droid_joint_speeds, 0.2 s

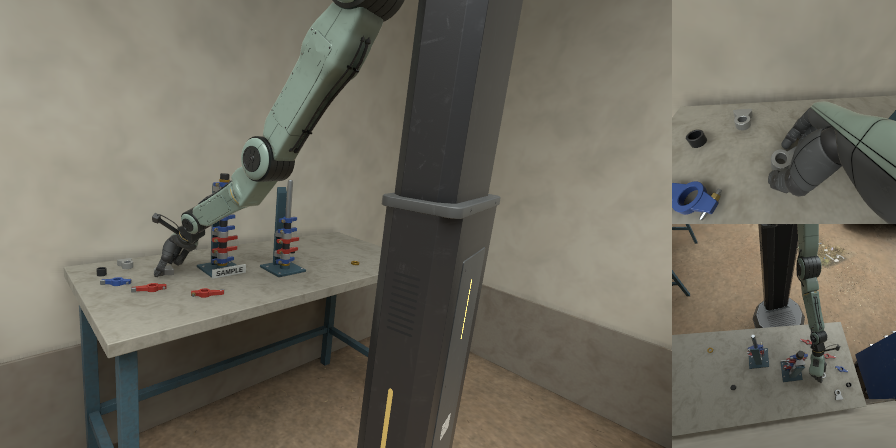R joints 3 29 32 -21 -17 68, 766 -16 761, 33 35 -88, 73 -69 0, 27, tips 19 25 149, 20 88 150, 8 52 89, -13 49 80. Torso joints 773. Base. Camera -320 626 1205, 54 -81 -21, -82 -57 9

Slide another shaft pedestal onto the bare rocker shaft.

[0.00, 0.00, -0.01, -0.01, 0.00, 0.01, 0.83, 0.000, 0.015, 0.000, 0.000, -0.015, 0.000, 0.000, 0.000, 0.000, 0.000, 0.000, 0.000, 0.000, 0.000, 0.000, 0.00]
